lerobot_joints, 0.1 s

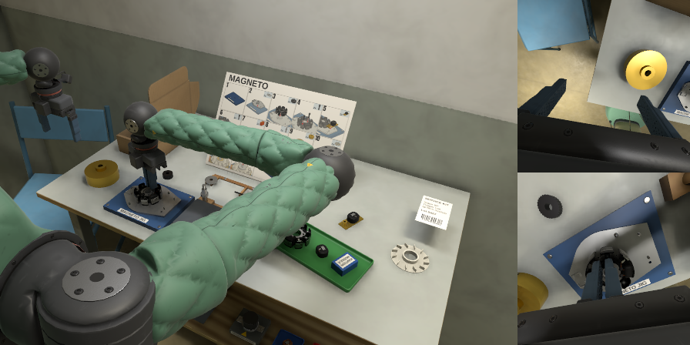R joints 82 18 -90 110 -99 90 -69, 614 135 61, 0 0 -100, -31 -95 0, 6. L joints 92 78 -90 124 91 -91 46, 603 436 150, 0 0 -100, 0 -100 0, 110. Torso joints 602. Base. Camera -133 -546 818, 73 34 -59, 43 -90 2
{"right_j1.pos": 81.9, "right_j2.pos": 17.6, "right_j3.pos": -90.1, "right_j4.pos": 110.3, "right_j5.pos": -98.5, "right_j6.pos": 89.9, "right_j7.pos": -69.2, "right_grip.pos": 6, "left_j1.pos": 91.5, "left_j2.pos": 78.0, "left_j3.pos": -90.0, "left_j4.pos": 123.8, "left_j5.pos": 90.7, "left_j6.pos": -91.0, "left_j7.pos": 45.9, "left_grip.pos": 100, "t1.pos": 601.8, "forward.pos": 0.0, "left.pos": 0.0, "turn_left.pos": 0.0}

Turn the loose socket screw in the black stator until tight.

{"right_j1.pos": 80.6, "right_j2.pos": 17.5, "right_j3.pos": -88.8, "right_j4.pos": 110.2, "right_j5.pos": -99.3, "right_j6.pos": 91.2, "right_j7.pos": -42.1, "right_grip.pos": 0, "left_j1.pos": 91.5, "left_j2.pos": 78.0, "left_j3.pos": -90.0, "left_j4.pos": 123.8, "left_j5.pos": 90.7, "left_j6.pos": -91.0, "left_j7.pos": 45.9, "left_grip.pos": 100, "t1.pos": 601.8, "forward.pos": 0.1, "left.pos": 0.0, "turn_left.pos": 0.0}
